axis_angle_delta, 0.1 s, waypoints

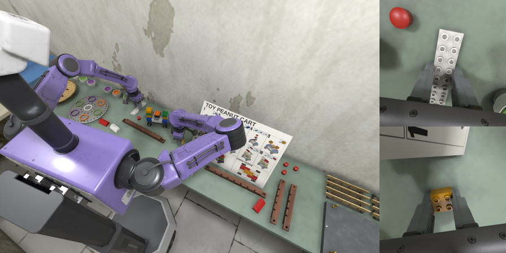R 428 -177 19, 0 0 -100, -99 -13 0, 31. L 578 192 13, 0 0 -100, 17 99 0, 31. Base. Camera -83 -431 896, 57 22 -79, 35 -94 0

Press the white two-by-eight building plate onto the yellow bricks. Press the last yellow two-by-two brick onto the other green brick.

right position: 0.0 0.0 1.4; rotation: 0.04 -0.46 -0.89 0.6; gripper: 0.0
left position: 0.0 0.0 1.5; rotation: -0.13 -0.05 -0.99 0.6; gripper: 2.1
base: 0.0 0.0 0.0
